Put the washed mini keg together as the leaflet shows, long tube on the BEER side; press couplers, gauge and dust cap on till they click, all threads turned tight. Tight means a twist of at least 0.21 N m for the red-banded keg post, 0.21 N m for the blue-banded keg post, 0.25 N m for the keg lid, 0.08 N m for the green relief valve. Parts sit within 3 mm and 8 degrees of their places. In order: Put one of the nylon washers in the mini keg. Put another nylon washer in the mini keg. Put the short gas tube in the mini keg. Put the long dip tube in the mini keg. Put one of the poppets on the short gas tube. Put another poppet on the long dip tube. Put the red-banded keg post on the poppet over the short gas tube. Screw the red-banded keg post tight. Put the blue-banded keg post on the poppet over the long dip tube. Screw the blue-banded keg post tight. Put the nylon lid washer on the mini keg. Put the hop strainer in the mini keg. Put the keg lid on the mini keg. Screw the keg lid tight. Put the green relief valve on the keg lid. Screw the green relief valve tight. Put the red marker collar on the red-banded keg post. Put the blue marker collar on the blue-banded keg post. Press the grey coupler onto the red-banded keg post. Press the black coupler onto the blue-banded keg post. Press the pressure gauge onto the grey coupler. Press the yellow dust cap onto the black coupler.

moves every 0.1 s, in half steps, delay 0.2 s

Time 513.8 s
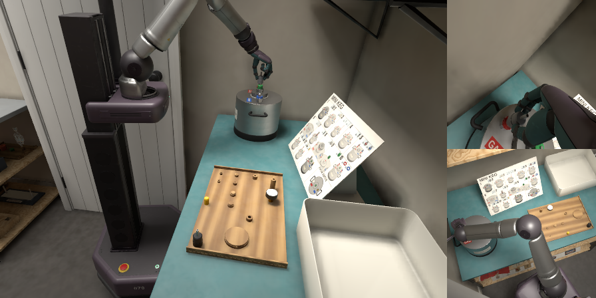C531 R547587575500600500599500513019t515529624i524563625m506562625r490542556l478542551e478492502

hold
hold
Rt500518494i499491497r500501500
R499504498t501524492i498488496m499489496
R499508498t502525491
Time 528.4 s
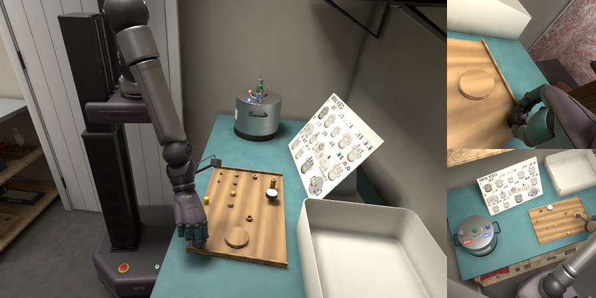C531 R486642376500600500539500408019t515529624i524563626m506562625r490540563l479540557e443512425

Rt502513497l500500498
Rr500501497l500500498
Ri499493498m499495498r500501497l500501498
R499496503t502514496i498492498l500501498
R499486503r500501498l500501498
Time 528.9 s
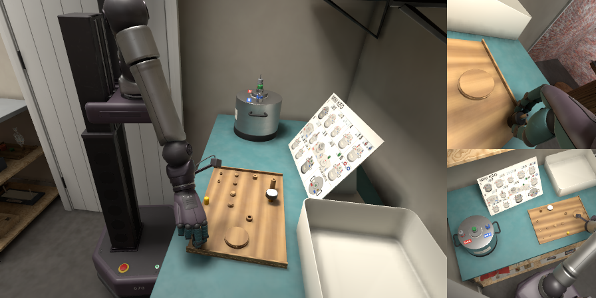C531 R486642376500600500539500408018t515529624i524562626m507562625r490540559l479540554e443512425

R501472506
R507460523500496500500i499491497r500501499l500501499
R515450548500490500500t502514496r500501499
R526444576500484500500
R534440601500480500500t502515496i498491497m500494498r499501499
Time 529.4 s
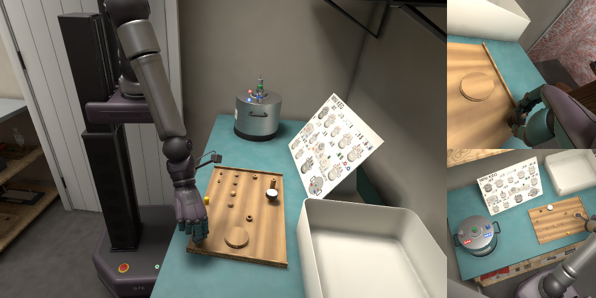C531 R487638377500600500540500408018t515529624i524562626m506562625r490542556l478541551e443509427

R539440617502478499500e497438557
R543440624502476499500i498490497e499440561
R543442628502476499500e503442565
R543444628500476500500e508444572
R544446630500476500500e513446576
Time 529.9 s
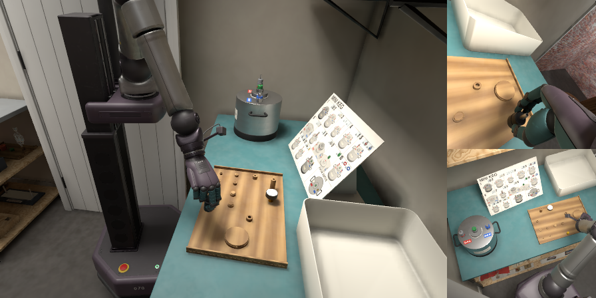C531 R494627398500600500552500415018t515529624i524562626m506562625r489543556l478542551e443497437

R544446630500476500500e513450581
R545446629500476500500e512450583
R544448630500476500500
R544450630503476501500
R544450630503474501500
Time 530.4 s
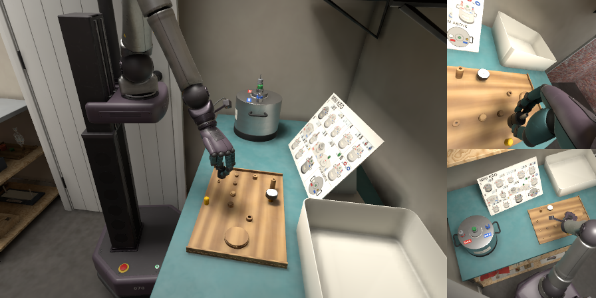C531 R503616423500600499566499424018t515529624i524562626m506562625r489543556l478542551e445487452

R544450630502474499500
R544450630500476500500
R544452630500476500500
R545452629500476500500e486478576
R545452629502476499500
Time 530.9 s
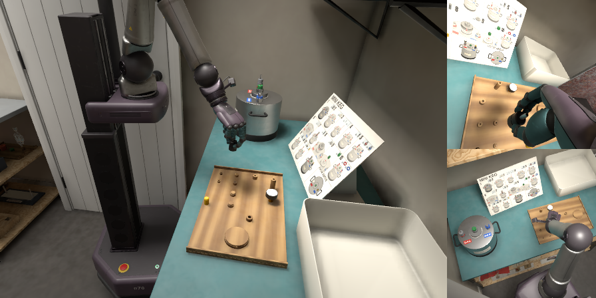C531 R512606449500600500577500437018t515529624i524562626m506562625r489543556l478542551e446479471

R544454630502476499500
R544454630502476499500
R544454630500476500500
R544454630501476502500
R545456632501476502500
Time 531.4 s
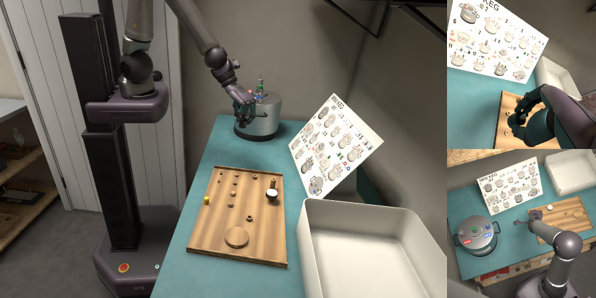C531 R521597475501600500587499450018t515529624i524562626m506562625r489543556l478542551e443475484

R545458632503476501500
R545458632502476499500
R544458630502476499500
R545460632500476500500
R545462632500474500500
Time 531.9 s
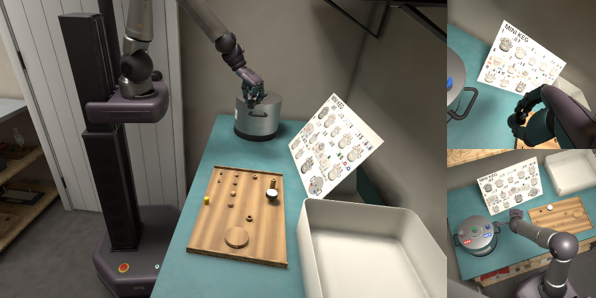C531 R531588501500600500594500465018t515529624i524562626m506562625r489543556l478542551e444475487

R545464632500476500500
R543470624502476499500
R538478613502480499500
R529496586502484499500
R518512556502490499500
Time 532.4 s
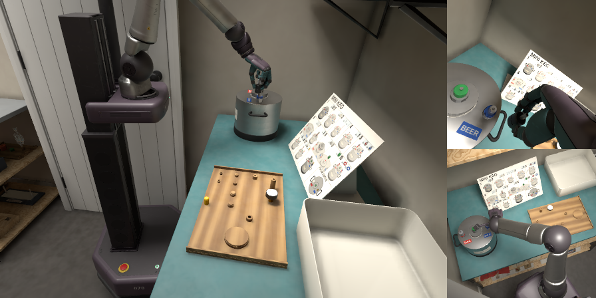C531 R540582527500600500598500481018t515529624i524562626m506562625r489543556l478542551e452477488

R507516528
R503510510
hold
hold
Rt501515496i498489496m500495498
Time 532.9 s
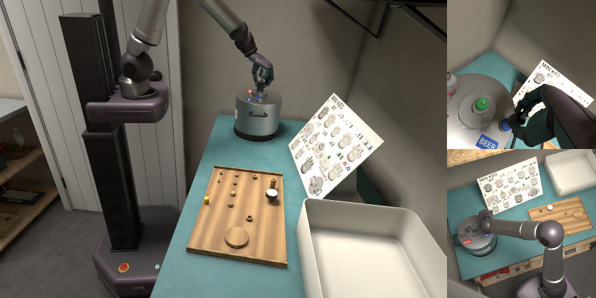C531 R543583537500600500599500487018t515529624i524562626m506562625r489543556l478542551e460480490

hold
hold
hold
R497498495
R496498493
hold
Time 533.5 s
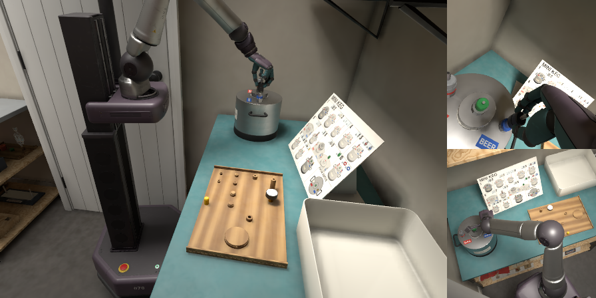C531 R543583537500600501599500487018t514529624i523562625m506562625r489543556l478542551e460480490

hold
hold
hold
R497502499
R497506499501500497500
R497508499
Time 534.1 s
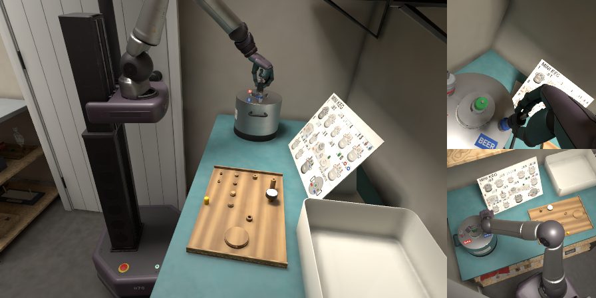C531 R543583536500600501599500487018t514529624i523562625m506562625r489543556l478542551e460480490

R497508499t503515496
R497506499
R497506499
R498508496502500499500
R498508496
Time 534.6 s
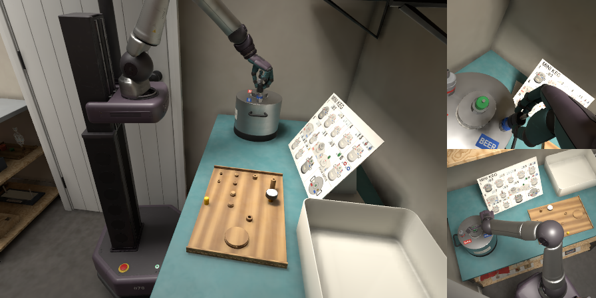C531 R543585536501600501599499487018t514529624i523562625m506562625r489543556l478542551e460480490

R498508496
R497508499
R497506499
hold
hold
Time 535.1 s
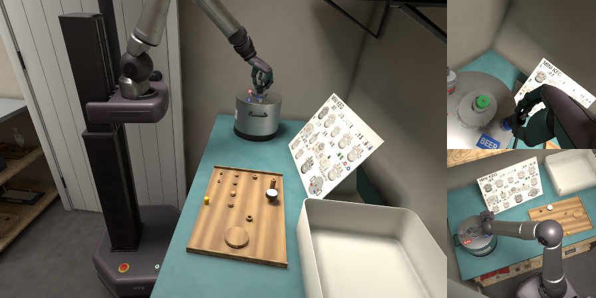C531 R543587536501600502599499487018t514529624i523562625m506562625r489543556l478542551e461481491

hold
R499500498t503520494i498487495m500493497
R499502498t504525492i498485495m500491496
R499506498t504525491i498485494
R497508499t504526491i497484494m499490496
R496510497
R496510497
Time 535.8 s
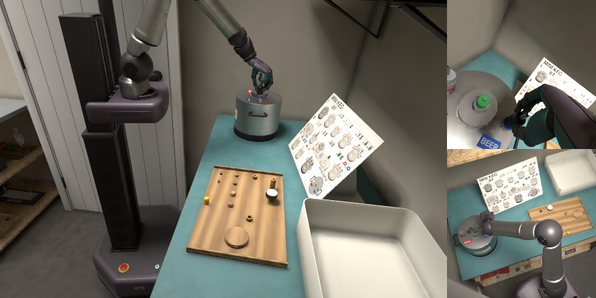C531 R543588536501600502599499487017t514529624i524561625m506562625r489543556l478542551e462481491

R497512499
R497512499
R499512498
R498512496
R499516498
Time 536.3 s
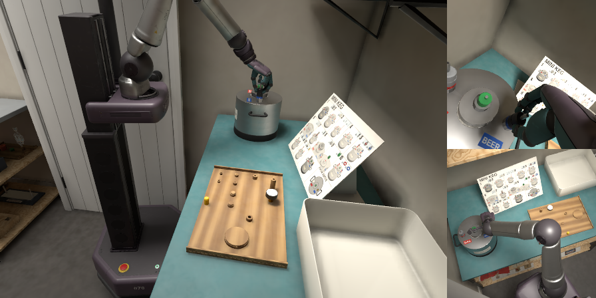C531 R543590536501600502599499487017t514529624i523561625m505561625r489543556l478542551e463482491

R498518496
R496520497
R496520497
Rt503527490i499486495m500489495
R500500500500500500500
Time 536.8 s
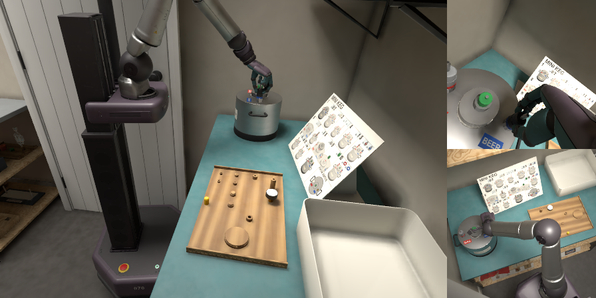C531 R543590536502600502599498487017t514529624i523561625m505561625r489543556l478542551e464482492

R499500498
hold
hold
hold
hold
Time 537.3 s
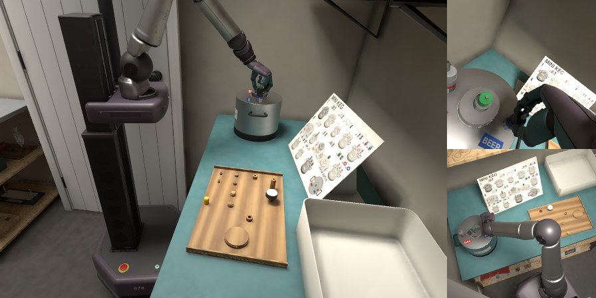C531 R543590536502600502599498487017t514530624i525561625m505562625r489543556l478542551e463482492

R499500498
R499498498
R499494498
hold
R499494498500498500500
hold
hold
R499496498500500500500
hold
hold
hold
R499498498
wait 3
Rt502516495i498492497m500493497
Rt500503500i500499500m500499500
